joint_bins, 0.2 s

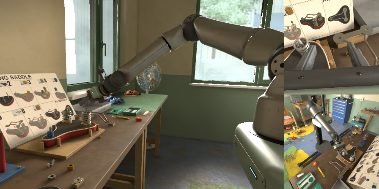R joints 55 64 45 89 -153 20 -67, 744 -291 140, 81 -19 -55, -23 -97 -1, 63. Torso joints 557. Base. Camera 269 483 313, 25 -96 -15, -97 -26 3

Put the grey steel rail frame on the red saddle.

147 149 141 105 121 90 91 145 129 128 128 128
